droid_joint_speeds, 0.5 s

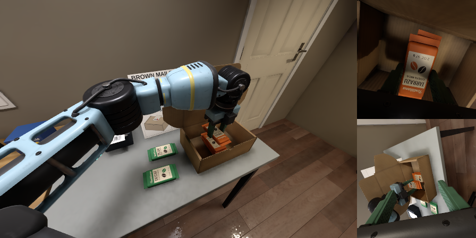R joints 106 79 -35 129 100 -78 108, 450 -294 287, 57 41 -71, -59 -40 -70, 80. L joints 129 -3 -90 58 -86 93 -79, 586 -43 107, 1 2 -100, 65 -76 -1, 48. Torso joints 314. Base. Camera 226 21 445, 75 19 -63, 24 -97 0

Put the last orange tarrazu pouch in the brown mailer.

[0.00, 0.00, 0.00, 0.00, 0.00, 0.00, 0.00, 0.27, -0.14, -0.10, -0.06, -0.22, -0.07, -0.12, -0.23, 0.61, 0.000, 0.000, 0.000, 0.000]
